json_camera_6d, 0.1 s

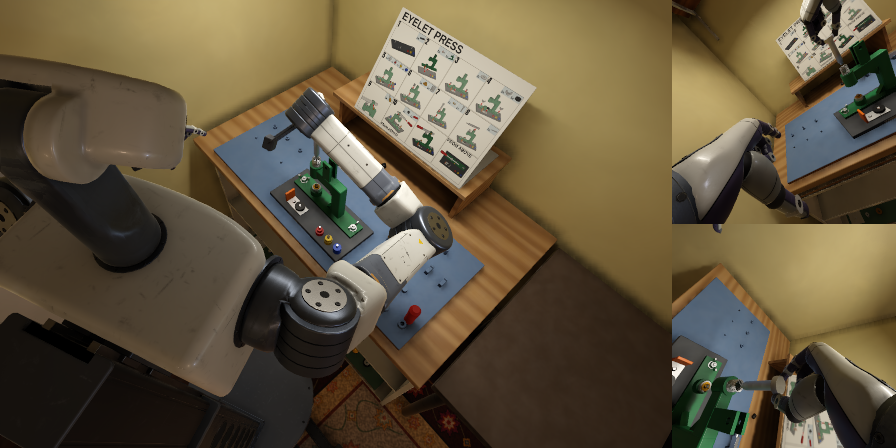R -45 -230 918, 33 28 90, -44 -80 41, 10, tips 15 30 124, 15 63 125, 7 45 63, -10 43 56, -22 42 51. L -385 -194 961, 19 28 94, -66 75 -9, 71, tips 15 12 123, 15 -105 123, 6 -44 74, -10 -41 66, -22 -40 59. Base. Camera 961, 5 -52 -86
{"right": {"position": [-0.045, -0.230, 0.918], "rotation": [-0.834, 0.534, 0.137, -0.445, -0.798, 0.406], "gripper": 0.010, "thumb": [0.015, 0.030, 0.124], "index": [0.015, 0.063, 0.125], "middle": [0.007, 0.045, 0.063], "ring": [-0.010, 0.043, 0.056], "little": [-0.022, 0.042, 0.051]}, "left": {"position": [-0.385, -0.194, 0.961], "rotation": [0.729, 0.602, -0.324, -0.658, 0.748, -0.091], "gripper": 0.071, "thumb": [0.015, 0.012, 0.123], "index": [0.015, -0.105, 0.123], "middle": [0.006, -0.044, 0.074], "ring": [-0.010, -0.041, 0.066], "little": [-0.022, -0.040, 0.059]}, "base": [0.000, 0.000, 0.000]}

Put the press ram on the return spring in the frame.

{"right": {"position": [-0.045, -0.226, 0.924], "rotation": [-0.838, 0.531, 0.126, -0.446, -0.799, 0.403], "gripper": 0.000, "thumb": [0.018, 0.064, 0.108], "index": [0.022, 0.028, 0.107], "middle": [0.007, 0.045, 0.063], "ring": [-0.010, 0.043, 0.056], "little": [-0.022, 0.042, 0.051]}, "left": {"position": [-0.385, -0.194, 0.960], "rotation": [0.729, 0.603, -0.324, -0.658, 0.748, -0.091], "gripper": 0.071, "thumb": [0.015, 0.012, 0.123], "index": [0.015, -0.105, 0.123], "middle": [0.006, -0.044, 0.074], "ring": [-0.010, -0.041, 0.067], "little": [-0.021, -0.040, 0.059]}, "base": [0.000, 0.000, 0.000]}
